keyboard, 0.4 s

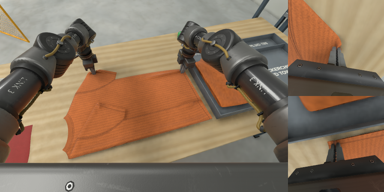R 227 632 575, 0 100 1, 27 1 -96, 4. L -298 632 564, 0 100 0, -28 0 96, 3. Base. Head 0 58. Camera 647, 0 85 53, 100 0 0

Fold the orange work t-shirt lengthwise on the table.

R> d1 r2 x4 L> r4 s1 x3
